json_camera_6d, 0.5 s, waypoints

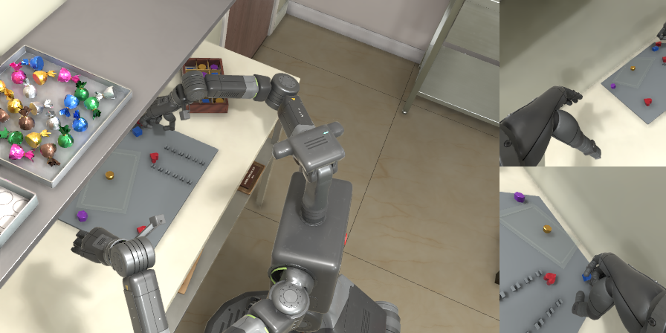R -296 -119 1852, -13 62 77, -99 -10 -10, 19, tips 17 23 107, 17 70 108, 7 43 74, -10 40 66, -21 39 60. L -342 205 1365, -15 47 87, 81 57 -17, 96, tips 15 12 123, 21 -106 124, 4 -106 125, -13 -107 122, -28 -104 102. Base. Camera 1495, 13 -62 -77
{"right": {"position": [-0.296, -0.119, 1.852], "rotation": [-0.014, 0.777, -0.629, -0.991, -0.096, -0.096], "gripper": 0.019, "thumb": [0.017, 0.023, 0.107], "index": [0.017, 0.070, 0.108], "middle": [0.007, 0.043, 0.074], "ring": [-0.010, 0.040, 0.066], "little": [-0.021, 0.039, 0.060]}, "left": {"position": [-0.342, 0.205, 1.365], "rotation": [0.571, -0.681, 0.459, 0.808, 0.565, -0.166], "gripper": 0.096, "thumb": [0.015, 0.012, 0.123], "index": [0.021, -0.106, 0.124], "middle": [0.004, -0.106, 0.125], "ring": [-0.013, -0.107, 0.122], "little": [-0.028, -0.104, 0.102]}, "base": [0.000, 0.000, 0.000]}

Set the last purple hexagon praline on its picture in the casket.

{"right": {"position": [-0.399, 0.000, 1.739], "rotation": [-0.124, 0.762, -0.635, -0.983, -0.180, -0.023], "gripper": 0.019, "thumb": [0.016, 0.023, 0.107], "index": [0.016, 0.070, 0.108], "middle": [0.007, 0.043, 0.074], "ring": [-0.010, 0.040, 0.066], "little": [-0.021, 0.039, 0.060]}, "left": {"position": [-0.342, 0.205, 1.364], "rotation": [0.571, -0.681, 0.459, 0.808, 0.566, -0.164], "gripper": 0.096, "thumb": [0.015, 0.012, 0.123], "index": [0.021, -0.106, 0.124], "middle": [0.004, -0.106, 0.125], "ring": [-0.013, -0.107, 0.122], "little": [-0.028, -0.104, 0.102]}, "base": [0.000, 0.000, 0.000]}
